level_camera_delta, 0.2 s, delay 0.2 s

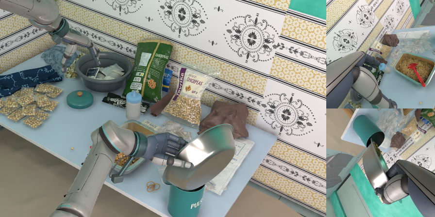R 134 780 809, 95 13 -29, 19 49 85, 0, tips 14 41 121, 17 53 120, 4 52 123, -13 52 119, -28 63 107. L -195 752 1198, 0 100 0, -87 0 -50, 93, tips 15 10 122, 21 -103 119, 4 -105 123, -13 -106 119, -28 -102 98. Camera 1095, 5 60 80, 100 -9 0

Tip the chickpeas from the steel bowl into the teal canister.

R497498502498500498500t501536479i503484493m502477484r502495498l500500500 L500500500
